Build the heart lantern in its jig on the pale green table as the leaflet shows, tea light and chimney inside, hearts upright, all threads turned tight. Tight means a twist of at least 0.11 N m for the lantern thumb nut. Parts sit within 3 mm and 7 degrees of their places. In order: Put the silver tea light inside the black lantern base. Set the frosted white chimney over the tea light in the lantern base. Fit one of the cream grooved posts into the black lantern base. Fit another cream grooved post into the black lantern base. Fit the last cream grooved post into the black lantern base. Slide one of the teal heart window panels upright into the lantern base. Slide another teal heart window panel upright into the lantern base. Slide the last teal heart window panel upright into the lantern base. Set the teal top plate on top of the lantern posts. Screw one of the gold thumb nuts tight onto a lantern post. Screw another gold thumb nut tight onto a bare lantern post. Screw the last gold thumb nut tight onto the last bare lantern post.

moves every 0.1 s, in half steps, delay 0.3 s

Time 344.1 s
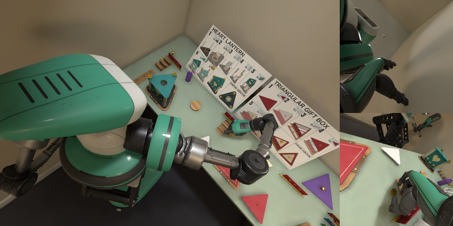C566 R612731319500600500400500506021t517522607i517572608m506544574r490541566l478539560e586652265 L397677355449447567439578515096t515512623i521394624m504394625r487393622l472396602e377688255

R500500500500498500500
R500500500500486500500
R497500500498472499500
R499502502498462499500
R499502502500460500500
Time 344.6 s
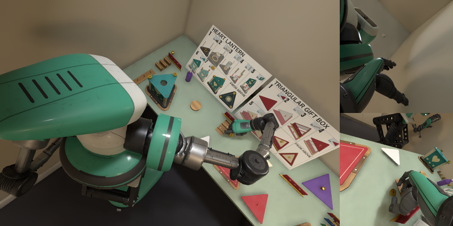C566 R613730319500600500400500505021t517522607i517572608m506544574r490541566l478539560e586652265 L397677355449447567439578515096t515512623i521394624m504394625r487393622l472396602e377688255

R500500500499462502500
R498500499497468500500
R500500500498480499500
R499500502500492500500
hold
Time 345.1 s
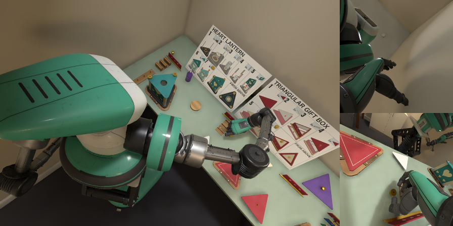C566 R612731319501600499404500473021t517522607i517572608m506544574r490541566l478539560e587651270 L397677355449447567439578515096t515512623i521394624m504394625r487393622l472396602e377688255

hold
R501514498
R501528498501500498500
R501524498
hold
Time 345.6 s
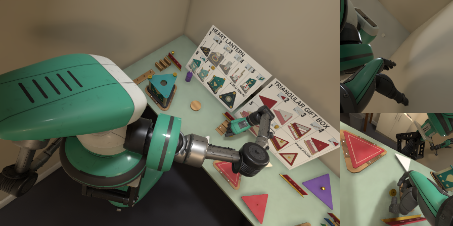C566 R612731319501600499406500467021t517522607i517572608m506544574r490541566l478539560e587651272 L397677355449447567439578515096t515512623i521394624m504394625r487393622l472396602e377688255

hold
hold
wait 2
R500504500
R499510502
R499512502
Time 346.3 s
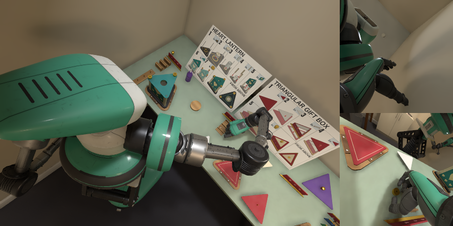C566 R612735319501600499406501467021t517522607i517572608m506544574r490541566l478539560e588651273 L397677355449447567439578515096t515512623i521394624m504394625r487393622l472396602e377688255

R502512501
R502510501
R499510502
R500498500
hold
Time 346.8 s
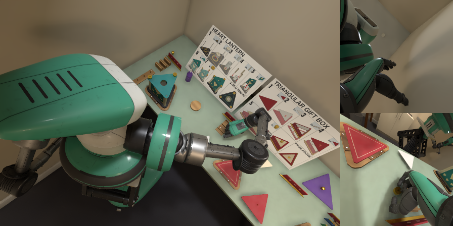C566 R613737319501600499406501467021t517522607i517572607m506544574r490541566l478539560e588651275 L397677355449447567439578515096t515512623i521394624m504394625r487393622l472396602e377688255

hold
hold
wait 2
Rt500504500i500496500
Rt500505500i500495500
hold
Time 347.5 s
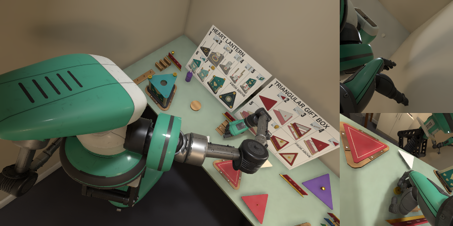C566 R613737319501600499406501467021t517522607i517572608m506544574r490541566l478539560e588651275 L397677355449447567439578515096t515512623i521394624m504394625r487393622l472396602e377688255

Rt500503500i500495500
Ri500495500
Rt500501500i500495500
Rt501502500i501495500
Rt501503500i501495500
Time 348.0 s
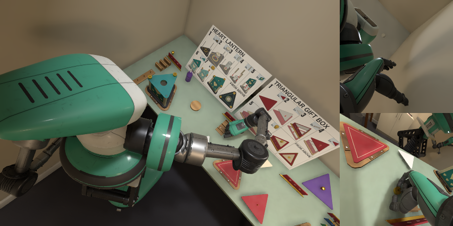C566 R613737319501600499406501467013t517527607i517566608m506544574r490541566l478539560e588651275 L397677355449447567439578515096t515512623i521394624m504394625r487393622l472396602e377688255

Rt500503500i500499500
Rt500501499i500498499m500500499r500500499
Rt500503498i501497498m500500497r500500497l501500497
Ri501496498
R500498500t500504498i501495498m500500497r500500497
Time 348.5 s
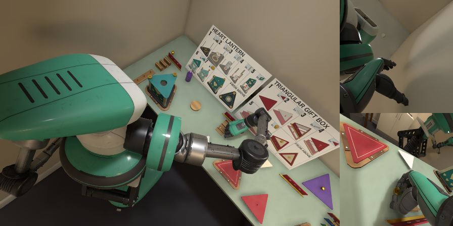C566 R613737319501600499406501467009t518529607i518562608m506544574r490541566l478539560e588651275 L397677355449447567439578515096t515512623i521394624m504394625r487393622l472396602e377688255

R498490499m500500497r500500497l501500498
R497480500t500503499m500500497l500500498
R499476502m500500497r500500497l500500498
R500478500t500502499m500500497r500500497l500500498
R500480500
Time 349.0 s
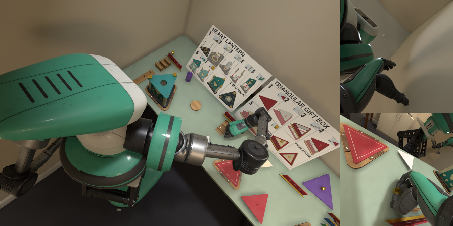C566 R612736319501600499406501467008t518530606i518562608m506544570r491540562l479539556e588651274 L397677355449447567439578515096t515512623i521394624m504394625r487393622l472396602e377688255

R500482500m500500497r499501498l500501498
hold
R500496500
Rm500501499r500502499l500501499
hold
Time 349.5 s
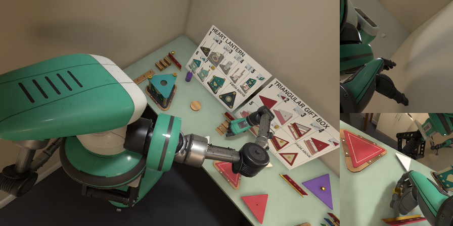C566 R612731319501600499406501467008t518530607i518562608m506544565r490541558l479540553e587651272 L397677355449447567439578515096t515512623i521394624m504394625r487393622l472396602e377688255

R493496502
R475488508504496495500
R454476519508492491500
R429464527512488489500
R412454534513484487500
R404450538513482485500
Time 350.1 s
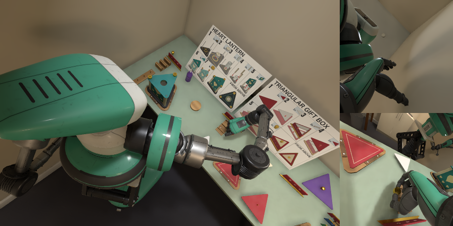C566 R609729320504600501406504465008t518530607i518562608m506545564r490543557l478541552e587651270 L397677355449447567439578515096t515512623i521394624m504394625r487393622l472396602e377688255

R401450538514482483500e487508471
R401452538514482486500e493508484
R401452538512482489500e500504503
R402454541508482491500
R401458543505482494500
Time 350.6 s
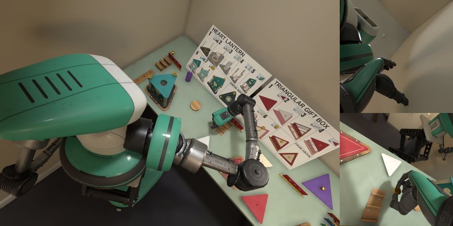C566 R587717330517598514414521454008t518530607i518562608m506545564r490543557l478541552e584652259 L397677355449447567439578515096t515512623i521394624m504394625r487393622l472396602e377688255

R401460543501482498500
R401460543496482502500
R399462544492482504500
R398466546489480507500
R400468547486480511500
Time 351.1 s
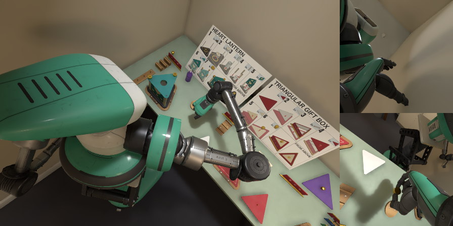C566 R561706340520595522424529442008t518530607i518562608m506545564r490543557l478541552e586650266 L397677355449447567439578515096t515512623i521394624m504394625r487393622l472396602e377688255

R400470547481482513500
R398472549480482515500e480470626
R400474550479482516500e467474626
R404480548480482515500e458480618
R416494540481484513500e455490600
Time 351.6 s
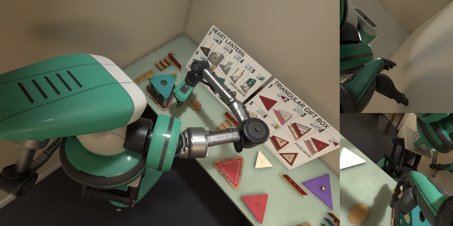C566 R535698352511599512434516427008t518530607i518562608m506545564r490543557l478541552e588644294 L397677355449447567439578515096t515512623i521394624m504394625r487393622l472396602e377688255

R448516525490490510500
R480528509
R497522500
hold
hold
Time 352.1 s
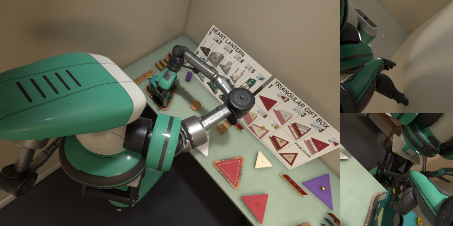C566 R515697360500600498443498418008t518530607i518562608m506545564r490543557l478541552e578640320 L397677356449447567439578515096t515512623i521394624m504394625r487393622l472396602e377687255

hold
R500502500
R503504500
R503508500
R503510500
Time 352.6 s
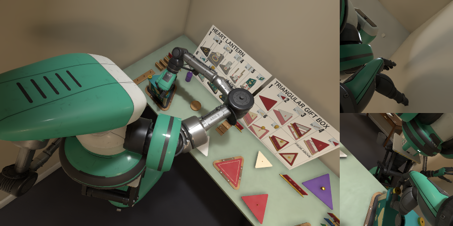C566 R515698360499600499443499418008t518530607i518562608m506545564r490543557l478541552e578641321 L397677355449447567439578515096t515512623i521394624m504394625r487393622l472396602e377688255

R501510498502500501500
R501510498
R503510500
R502510501
R500510500
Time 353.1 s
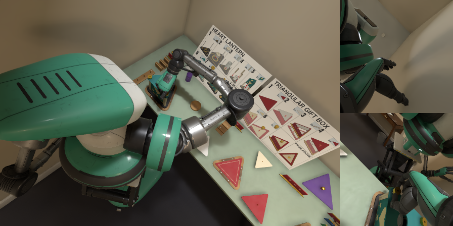C566 R515701360499600499443499418008t518530607i518562608m506545564r490543557l478541552e579642321 L397677355449447567439578515096t515512623i521394624m504394625r487393622l472396602e377688255

R498510499
R500508500
R500498500
hold
hold
